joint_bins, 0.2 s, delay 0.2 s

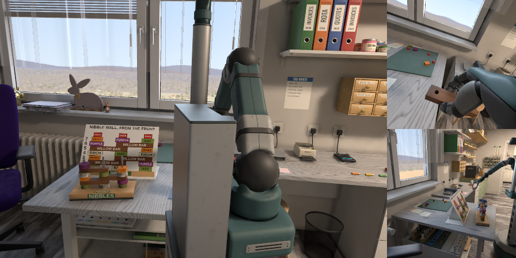R joints -84 30 100 7 35, 99 640 984, -32 21 -92, 55 84 0, 26, tips 15 25 124, 25 64 125, 6 67 125. Torso joints 613. Base. Camera -226 -554 1341, 20 95 -23, 98 -20 4

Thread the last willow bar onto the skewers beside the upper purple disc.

128 128 128 128 128 28 128 128 128 128 128 128 128 128 128 128 86 127 139
